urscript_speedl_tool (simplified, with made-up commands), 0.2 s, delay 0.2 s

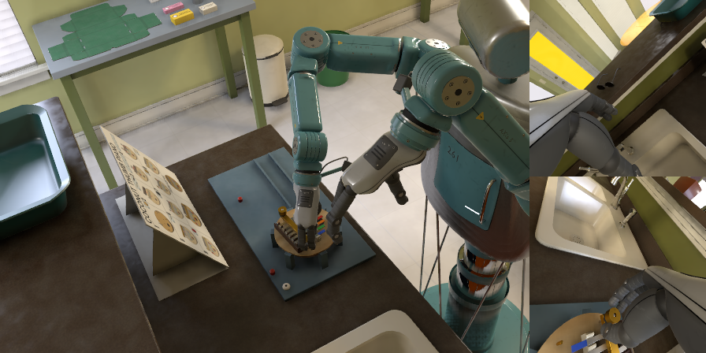R -19 1022 863, 0 100 1, -29 1 -96, 26, tips 15 26 124, 24 67 126, 6 68 125. L 74 612 552, 0 100 0, 89 0 45, 96, tips 15 12 123, 21 -106 124, 4 -106 125. Base. Camera 1137, -9 68 73, 99 13 0

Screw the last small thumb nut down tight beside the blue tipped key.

right: speedl(in_tool([0.001, 0.001, -0.003, -0.03, -0.01, -1.33]), a=5)
right: rq_move(186)
right: set_thumb([0.000, 0.000, 0.000])
right: set_index([0.000, 0.000, 0.000])
right: set_middle([0.000, 0.000, 0.000])
left: speedl(in_tool([0.000, 0.000, 0.000, 0.00, 0.00, 0.00]), a=5)
left: rq_move(0)
left: set_thumb([0.000, 0.000, 0.000])
left: set_index([0.000, 0.000, 0.000])
left: set_middle([0.000, 0.000, 0.000])
set_base([0.000, 0.000, 0.00])
